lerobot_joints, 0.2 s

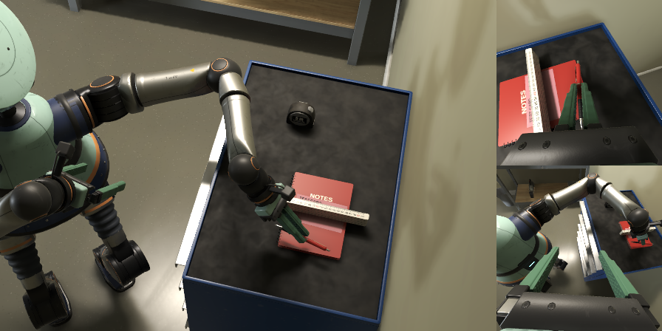R joints 115 -5 -45 43 -59 109 -43, 363 95 306, -37 62 -69, 86 52 0, 80. L joints 121 62 -114 91 -113 71 62, 583 458 55, 59 35 -73, 51 -86 1, 9. Torso joints 259. Camera 1120 -55 1490, -45 30 -84, 52 85 2
{"right_j1.pos": 114.8, "right_j2.pos": -5.0, "right_j3.pos": -45.1, "right_j4.pos": 43.0, "right_j5.pos": -58.7, "right_j6.pos": 108.8, "right_j7.pos": -42.9, "right_grip.pos": 100, "left_j1.pos": 121.5, "left_j2.pos": 62.4, "left_j3.pos": -114.4, "left_j4.pos": 90.7, "left_j5.pos": -112.8, "left_j6.pos": 70.7, "left_j7.pos": 62.1, "left_grip.pos": 11, "t1.pos": 258.8}

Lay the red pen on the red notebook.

{"right_j1.pos": 114.8, "right_j2.pos": -5.0, "right_j3.pos": -45.1, "right_j4.pos": 43.0, "right_j5.pos": -58.7, "right_j6.pos": 108.8, "right_j7.pos": -42.9, "right_grip.pos": 100, "left_j1.pos": 120.4, "left_j2.pos": 61.0, "left_j3.pos": -114.7, "left_j4.pos": 87.4, "left_j5.pos": -114.4, "left_j6.pos": 72.9, "left_j7.pos": 66.2, "left_grip.pos": 0, "t1.pos": 258.8}
